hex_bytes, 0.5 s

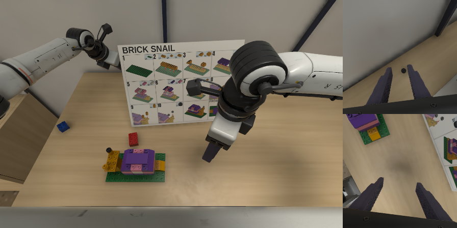R 120 395 177, -1 100 0, 50 0 87, 80. L -217 454 590, 25 82 51, 90 0 -44, 38. Base. Head 0 54. Camera 522, 0 81 58, 100 0 0

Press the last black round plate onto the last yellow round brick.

8008008008008008005F87EA84C8B18068147EEB4A800800800800800
